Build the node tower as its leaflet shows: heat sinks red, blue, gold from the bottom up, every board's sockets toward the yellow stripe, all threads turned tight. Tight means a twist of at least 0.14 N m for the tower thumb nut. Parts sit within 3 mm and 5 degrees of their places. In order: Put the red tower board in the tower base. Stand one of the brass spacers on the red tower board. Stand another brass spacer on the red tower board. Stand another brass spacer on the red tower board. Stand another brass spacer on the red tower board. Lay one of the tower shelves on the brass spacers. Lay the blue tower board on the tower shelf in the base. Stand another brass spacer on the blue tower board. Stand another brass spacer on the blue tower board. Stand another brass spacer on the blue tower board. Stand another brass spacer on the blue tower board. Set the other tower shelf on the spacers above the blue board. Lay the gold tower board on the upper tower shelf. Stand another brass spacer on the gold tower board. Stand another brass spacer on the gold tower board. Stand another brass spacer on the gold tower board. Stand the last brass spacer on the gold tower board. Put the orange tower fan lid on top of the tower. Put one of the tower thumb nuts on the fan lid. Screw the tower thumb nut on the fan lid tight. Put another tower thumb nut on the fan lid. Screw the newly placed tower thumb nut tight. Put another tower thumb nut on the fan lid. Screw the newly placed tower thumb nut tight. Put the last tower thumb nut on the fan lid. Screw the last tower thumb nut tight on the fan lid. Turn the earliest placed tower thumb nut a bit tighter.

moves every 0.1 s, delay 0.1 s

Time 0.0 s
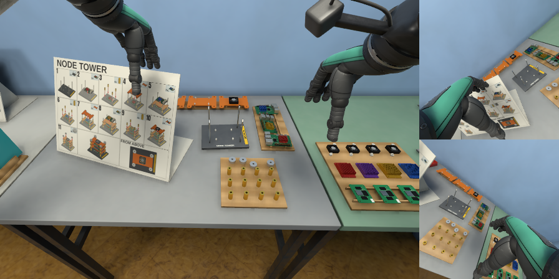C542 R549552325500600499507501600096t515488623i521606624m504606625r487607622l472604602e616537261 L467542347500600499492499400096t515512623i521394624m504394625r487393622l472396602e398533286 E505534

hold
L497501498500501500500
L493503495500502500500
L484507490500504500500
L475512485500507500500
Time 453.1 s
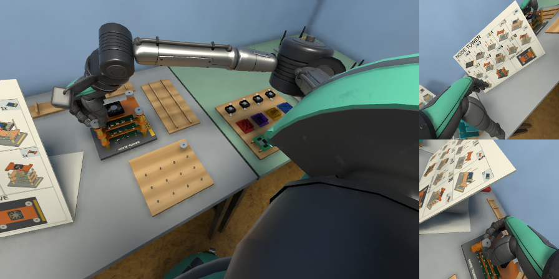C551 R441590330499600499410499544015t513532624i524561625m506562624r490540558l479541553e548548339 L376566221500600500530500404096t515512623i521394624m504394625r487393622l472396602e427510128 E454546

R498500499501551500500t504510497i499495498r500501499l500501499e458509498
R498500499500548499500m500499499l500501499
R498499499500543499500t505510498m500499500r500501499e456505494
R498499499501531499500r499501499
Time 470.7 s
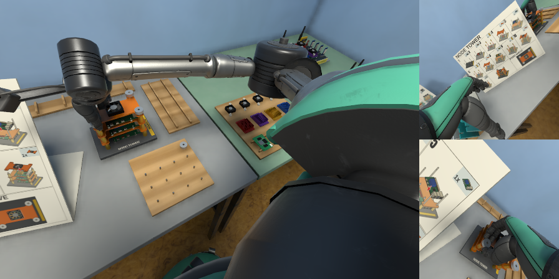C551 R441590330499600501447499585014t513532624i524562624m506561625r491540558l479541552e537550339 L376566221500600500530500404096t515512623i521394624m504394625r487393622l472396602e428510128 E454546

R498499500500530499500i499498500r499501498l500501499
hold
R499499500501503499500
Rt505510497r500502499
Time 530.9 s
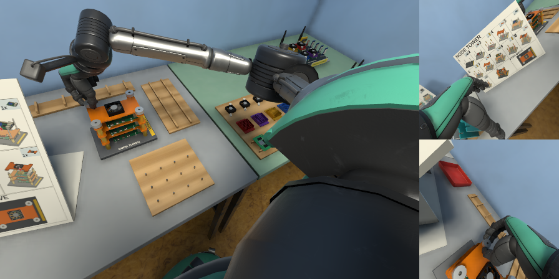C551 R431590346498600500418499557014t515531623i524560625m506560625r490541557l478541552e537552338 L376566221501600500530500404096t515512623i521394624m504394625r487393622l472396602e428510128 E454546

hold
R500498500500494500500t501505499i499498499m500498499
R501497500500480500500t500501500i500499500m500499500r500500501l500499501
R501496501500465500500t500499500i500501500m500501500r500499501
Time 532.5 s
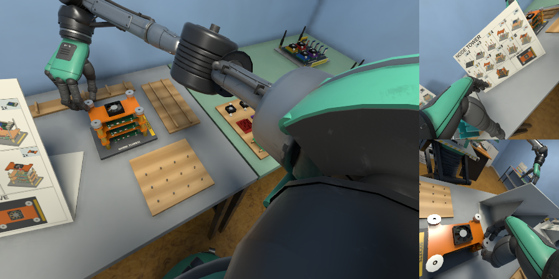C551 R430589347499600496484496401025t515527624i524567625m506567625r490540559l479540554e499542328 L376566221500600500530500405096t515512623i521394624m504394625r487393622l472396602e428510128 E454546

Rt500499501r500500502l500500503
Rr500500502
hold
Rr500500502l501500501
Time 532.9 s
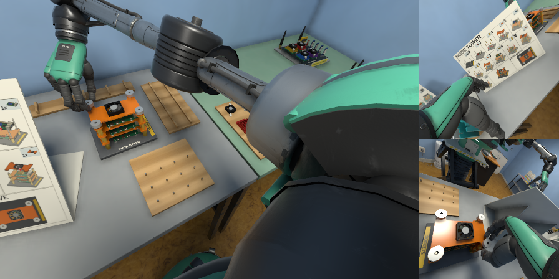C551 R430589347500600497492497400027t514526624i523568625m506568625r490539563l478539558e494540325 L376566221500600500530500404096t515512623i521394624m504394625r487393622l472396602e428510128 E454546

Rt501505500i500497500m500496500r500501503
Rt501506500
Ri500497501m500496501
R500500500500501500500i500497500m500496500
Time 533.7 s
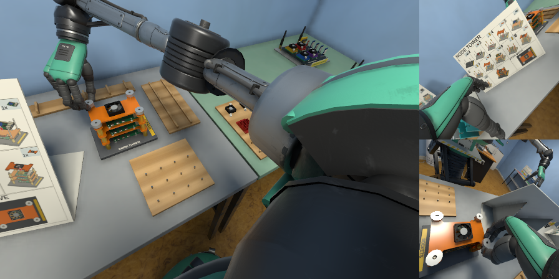C551 R430589347500600498480498402018t515531625i524565625m506563624r490540566l479539559e500542329 L376566221501600500530500405096t515512623i521394624m504394625r487393622l472396602e428510128 E454546

R502499500500549501500t502506498i499498499r500500497
R501499499500552501500t503506498i499497499m500497499r500500497l501501498e561513515
R501499499500552501500t502506498i499495499m500496498l501501498
R500499498500551501500t501508498m500496498r500500497l500501498
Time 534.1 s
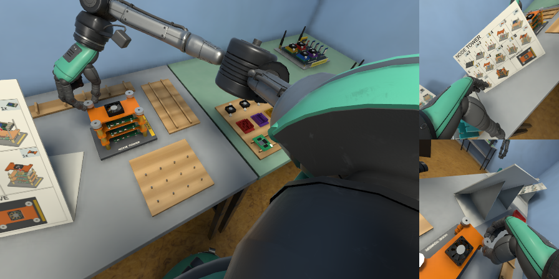C551 R431590347500600499423499436015t515534624i524565625m506563625r491540562l479539556e525550337 L376566221501600500530500404096t515512623i521394624m504394625r487393622l472396602e428510128 E454546

R500499498500550501500l500500498
R500499498500549501500r499500497l500500498e519503500
R499499499500549501500t502509498m500496499l500501498
R498499499500546501500r500501498l500501498
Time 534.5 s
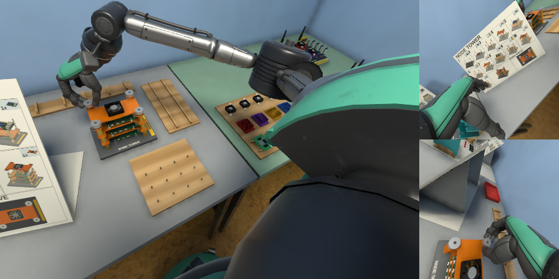C551 R431590346499600500400499504014t514534624i524564625m506562624r490540559l479540553e539551339 L376566221500600500530500404096t515512623i521394624m504394625r487393622l472396602e428510128 E454546

R498499499500541500500
R498499500500526500500
R499499500500510500500t503509497m500498499r499501499l500501499
R499499500i500498499
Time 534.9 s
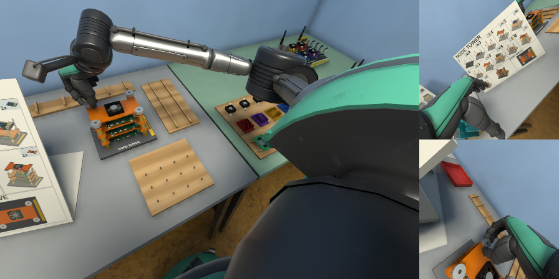C551 R431589346498600501417498556014t514532624i523562625m506561624r491541557l479541551e537553338 L376566221500600500530500404096t515512623i521394624m504394625r487393622l472396602e428510128 E454546

Rt504508498i500499500r499501499
R499499500500499499500t503506499
R499498500500486499500t501503500m500499500
R499497500499470499500t499500500i499500500m500501500
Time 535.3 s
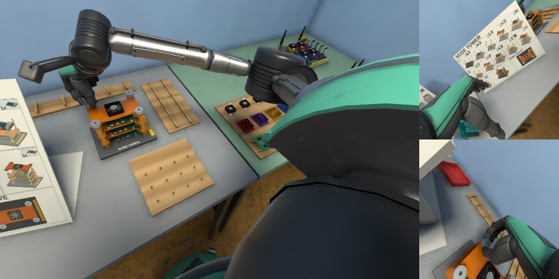C551 R431589346498600501418498557015t514532624i524563625m506561624r490542556l478542551e537553338 L376566221500600500530500404096t515512623i521394624m504394625r487393622l472396602e428510128 E454546

R500496501499458500500t499499500i500501500m500502500
R501495501499451500500t499499500i500502500m500502500
R501496502500449500500t500499499i500503500m500502500
R500498502499448500500t500497499i500504500m500503500r500499501l500499501
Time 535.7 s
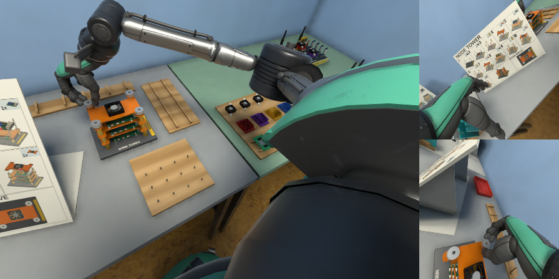C551 R431588346499600500400499504018t514530625i523564625m506563625r490542556l478542551e539551338 L376566221500600500530500404096t515512623i521394624m504394625r487393622l472396602e428510128 E454546

R500500501499448500500t500496500m500504500r500500503l500498503
R499501500499448501500t501497500r500499503l500499504
R499502500499447500500t501498500r500499507l501497504
R499502500500448500500l501499505
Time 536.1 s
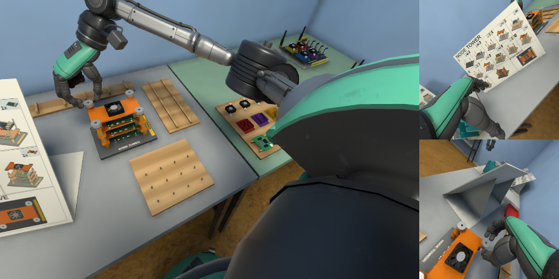C551 R431588347499600498424498435026t514527624i523568625m506567625r490541559l478541553e524551337 L376566221500600500530500404096t515512623i521394624m504394625r487393622l472396602e428510128 E454546

R499503499500455500500
R499503499500463500500r500500502l500501503
R500502500501474500500r500500502l500500502
R501500500501487499500
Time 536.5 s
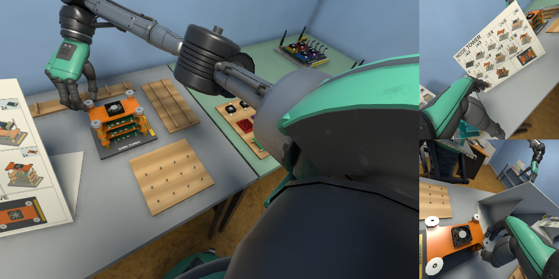C551 R430589347499600496481496402027t515526624i523568625m506568625r490540565l478539558e500543328 L376566221500600500530500405096t515512623i521394624m504394625r487393622l472396602e428510128 E454546

hold
hold
R501500501
Rt500504500i500496500m500496500
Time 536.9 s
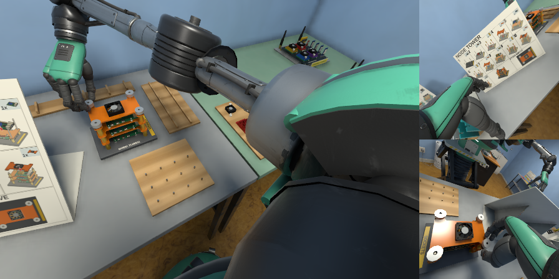C551 R430589347500600497492497400027t515526624i523568625m506568625r490540566l478539560e494539325 L376566221500600500530500404096t515512623i521394624m504394625r487393622l472396602e428510128 E454546

R501500500
hold
R501500501500501500500t500503500i500497500m500497500
R500501501501508500500i500499500m500499500
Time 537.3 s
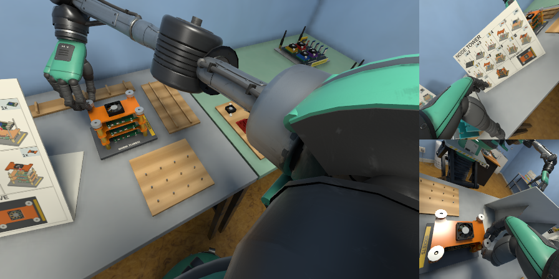C551 R431589347500600497492497400020t515529624i523564625m506564625r490540566l478539560e494540325 L376566221500600500530500404096t515512623i521394624m504394625r487393622l472396602e428510128 E454546

R500501501501521500500t501506498i500498499m500498499r500501498l501500498
R502500501500534500500t501509497i499496498m500496498r500500497e552522526
R502499501500544501500i499496499l501501497
R502499500500550501500i499495499m500495498r500500497
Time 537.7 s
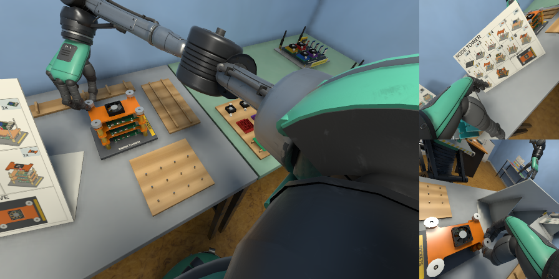C551 R431589347500600498465498406016t515533623i524564625m506563625r490540564l479539558e507546332 L376566221501600500530500404096t515512623i521394624m504394625r487393622l472396602e428510128 E454546

R501498499500552501500t501506499r500500497l501500498
R501499499500552500500i499494499r500500497l500500498
R500499499500553500500r500500497l500500498e543499506
R500499499500552501500i499495499l500500498
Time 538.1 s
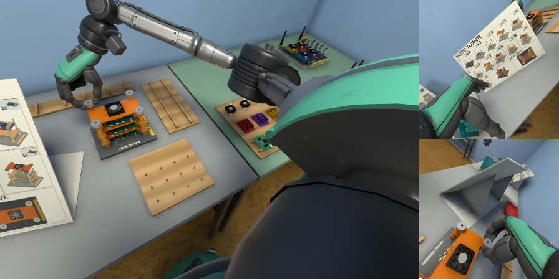C551 R431590347500600499411499455015t515533623i523563625m506563624r490540561l479540555e530553337 L376566221501600500530500404096t515512623i521394624m504394625r487393622l472396602e428510128 E454546

R500499499501551501500t501507498r500501497l500501498
R499499499501549501500l500501498
R499499500500545501500r500501498l500501498
R499498500500536501500
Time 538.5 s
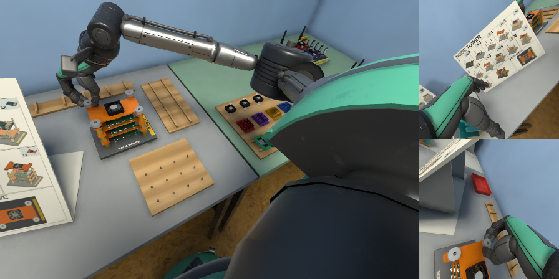C551 R431589346499600500404499527015t515532624i523562625m507563624r490541558l478541553e539551338 L376566221500600500530500404096t515512623i521394624m504394625r487393622l472396602e428510128 E454546

R499498500500520501500t502510498m499495499r500501499l500501499
R499499500500507500500
hold
Rt502509497m500496499r500501499
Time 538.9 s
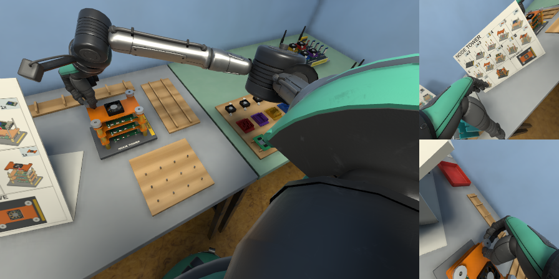C551 R431589346498600500418498557015t514532624i523561625m506562625r490542557l478542551e537552338 L376566221500600500530500404096t515512623i521394624m504394625r487393622l472396602e428510128 E454546

R500499501500495500500t502506498i500498499m500498499
R500498501500481500500t500501500i500499500m500499500r499500500
R501497501500466500500t500499500i500501500m500501500r500499501
R501496501500457500500i500501500m500502500
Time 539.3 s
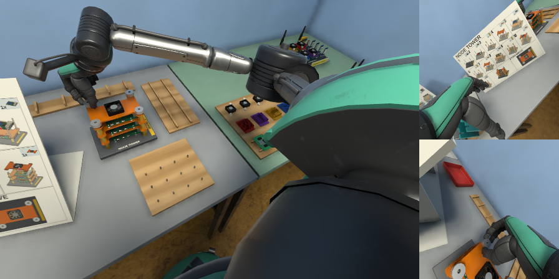C551 R431589346499600500412499547016t515531624i523562625m506561625r490542556l478542551e538552338 L376566221500600500530500404096t515512623i521394624m504394625r487393622l472396602e428510128 E454546

R501496501500452500500t499499500i500502500m500503500
R501497501499449500500t500497500i500502500m500503500
R501498501499448500500t500496500i499503500m500504500
R500499500499448501500i499503499
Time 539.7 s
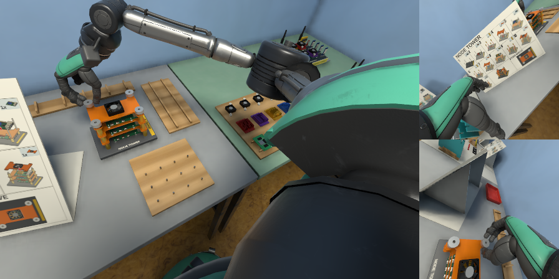C551 R431588347499600500402499482021t514529624i524565626m506564625r490541557l478542551e536551339 L376566221500600500530500404096t515512623i521394624m504394625r487393622l472396602e428510128 E454546

R499501500499448501500i500501500
R499502500499448500500t500499500r500499502l501498502
R499503500500450500500m500501500r500499506l500499503
R499503499500456500500l501498505
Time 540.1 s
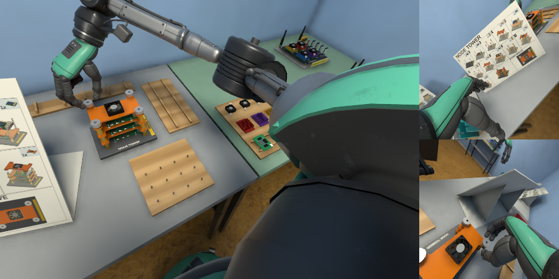C551 R431588347499600497441497419026t514526624i523568625m506567625r490541557l478541552e517549335 L376566221500600500530500404096t515512623i521394624m504394625r487393622l472396602e428510128 E454546

R499503499500464500500t501499500i500501500m501501500l500499503
R500501499501476499500r500500502
Rr500500502l500500502
R501500501r500500502
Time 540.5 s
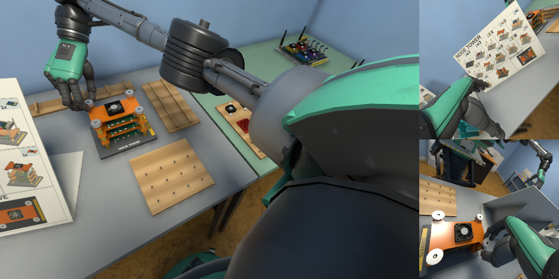C551 R430589347499600496490496401028t515526624i523568626m506568625r490540563l478540556e496541326 L376566221500600500530500405096t515512623i521394624m504394625r487393622l472396602e428510128 E454546

Rr500500502
Rt500501500i500498500r500500502l501499502
R500500500500500500500t500505500i500495500m500496500
Ri500495500
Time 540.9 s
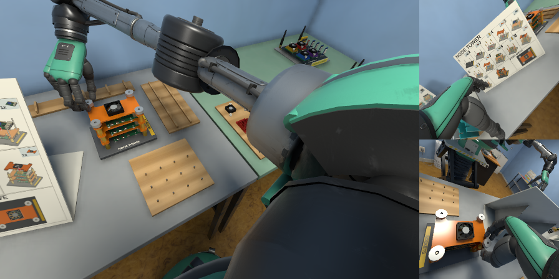C551 R431589347500600497492497400028t515526624i523568626m507568625r490540565l479539558e495540325 L376566221500600500530500404096t515512623i521394624m504394625r487393622l472396602e428510128 E454546

R500500500t500504500i500495500m500496500
R500500500500501500500t499500500i500499500m499500500
R500500501501511500500t500504499i500497499m500499500r500500499l500501499
R501500501501524500500t501508498i499495498m500497499r500500497l500500498e540516523
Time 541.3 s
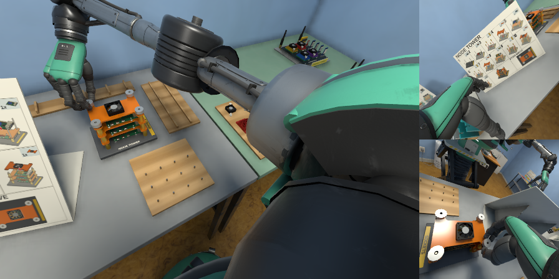C551 R430589347500600497491497400019t515530624i524563626m506564625r490540566l479539559e495540325 L376566221500600500530500404096t515512623i521394624m504394625r487393622l472396602e428510128 E454546

R502500501500536500500t501510497i499494498m500496498l501500497
R502500501500545500500i499493498m500496498r500500497l501500497
R502499500500551501500r500500497
R502499500500553501500i499492498r500500497l500500498e560511513
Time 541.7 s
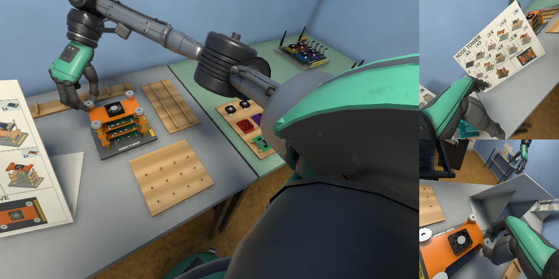C551 R430590347500600498446499416014t514534623i524563625m506562624r490540563l479539556e514549334 L376566221500600500530500404096t515512623i521394624m504394625r487393622l472396602e428510128 E454546

R501499500500552501500t502507498r500500497l500500498
R501499499500551501500r500500497l500500498
R500499499500550501500
R500499499500550501500t503508498r499501498l500501498
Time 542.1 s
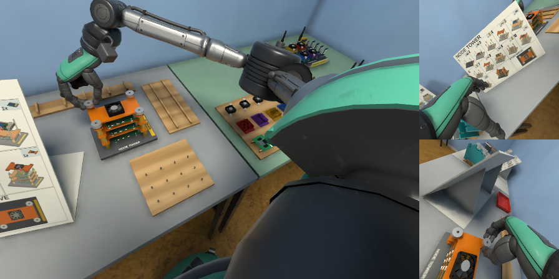C551 R431590347499600499403499476014t514533623i524563625m507562624r491540560l479539554e535551338 L376566221501600500530500404096t515512623i521394624m504394625r487393622l472396602e428510128 E454546

R499499499500548500500
R499499499500544500500
R499499500501535501500m500497500r500501498l500501499
R499499500501519501500
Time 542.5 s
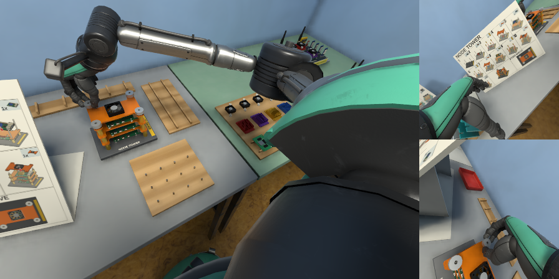C551 R431590346499600500410499543014t514533624i524562625m506562624r490541558l479540552e538551339 L376566221500600500530500404096t515512623i521394624m504394625r487393622l472396602e428510128 E454546

R499499500500506500500
Ri499495499m499499500r500502499l500501500
Rt503508498
R500498500500494500500t502505499i499497499r500501500
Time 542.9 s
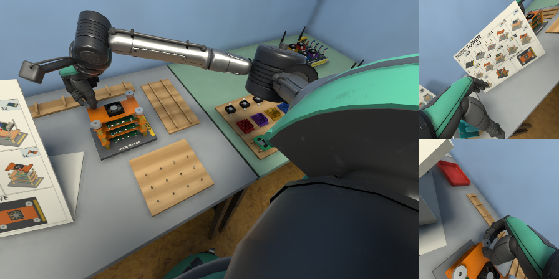C551 R431590346498600501418498557014t514532624i524561625m507561624r490542556l478541551e537552338 L376566221500600500530500404096t515512623i521394624m504394625r487393622l472396602e428510128 E454546

R500498500500479499500t500501500i500499500m501500500r500499500l500499500
R500497501500465499500t500499500i500501500m501501500e509492503
R501496501499457500500t499499500m501502500r500499500
R501496501499453501500t500498500i500502500m500502500
